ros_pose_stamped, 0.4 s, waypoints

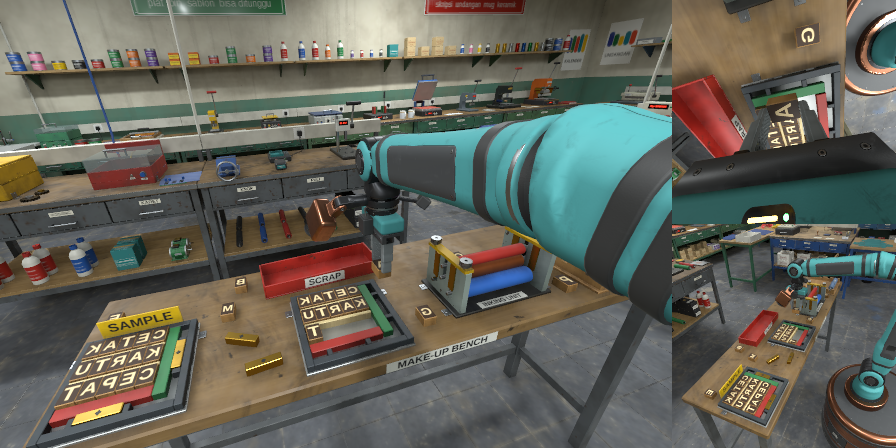R 540 -107 137, 0 -1 -100, -99 17 0, 41. Camera 71 209 498, 82 -37 -43, -43 -90 -5
pose: {position: {x: 0.5397, y: -0.1068, z: 0.1374}, orientation: {x: 0.644, y: -0.765, z: 0.003, w: 0.004}}
gripper: {position: 0.0409}

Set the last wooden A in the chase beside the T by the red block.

pose: {position: {x: 0.5231, y: 0.0071, z: 0.0849}, orientation: {x: 0.647, y: -0.763, z: -0.002, w: 0.000}}
gripper: {position: 0.0330}
